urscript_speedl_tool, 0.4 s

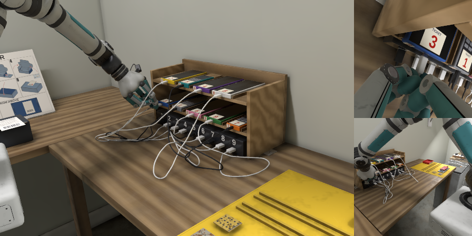R -114 375 1171, 60 80 8, 24 -8 -97, 4, tips 0 -2 142, -21 7 90, 6 13 148, 13 3 115, 8 -8 116. Base. Camera 459, -2 34 94, 100 7 0

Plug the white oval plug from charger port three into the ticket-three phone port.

speedl(in_tool([-0.009, 0.000, -0.003, 0.00, 0.00, 0.00]), a=5)
rq_move(255)
set_thumb([0.000, 0.000, 0.000])
set_index([0.000, 0.000, 0.000])
set_middle([0.000, 0.000, 0.000])
set_ring([0.000, 0.000, 0.000])
set_little([0.000, 0.000, 0.000])
set_base([0.000, 0.000, 0.000])
